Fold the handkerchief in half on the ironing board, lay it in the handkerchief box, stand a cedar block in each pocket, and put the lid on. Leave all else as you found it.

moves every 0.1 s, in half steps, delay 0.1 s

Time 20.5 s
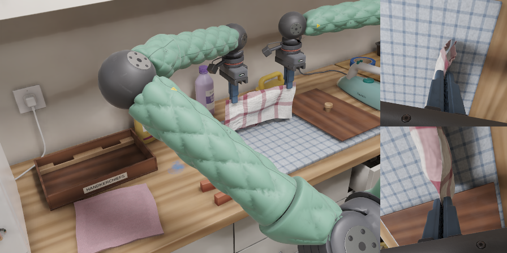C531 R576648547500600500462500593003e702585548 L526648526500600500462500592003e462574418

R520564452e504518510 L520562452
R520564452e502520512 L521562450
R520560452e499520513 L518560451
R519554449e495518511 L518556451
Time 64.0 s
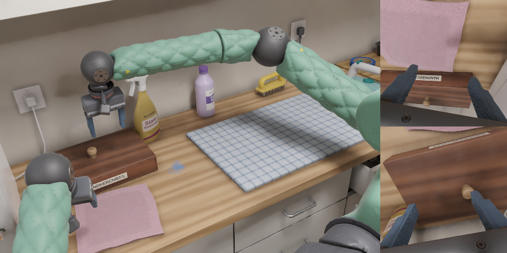C531 R427641488490598518413500452080e554594515 L418654420491585552402500483076e446654278

done
